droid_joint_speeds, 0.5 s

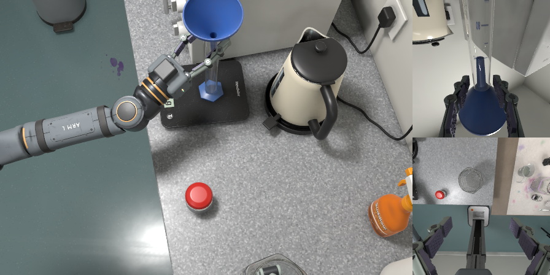R joints 114 -17 4 7 -116 19, 612 -35 441, 0 0 -100, 0 -100 0, 106. L joints 9 35 91 -69 -30 -83, 654 514 265, 84 48 26, -50 87 1, 48. Torso joints 800. Camera 524 1 1060, 8 35 -93, 98 -21 1

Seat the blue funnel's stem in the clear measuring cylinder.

[0.00, 0.00, -0.01, 0.00, 0.00, 0.00, 0.00, -0.05, 0.00, 0.05, -0.01, -0.04, 0.03, 0.45, 0.000]
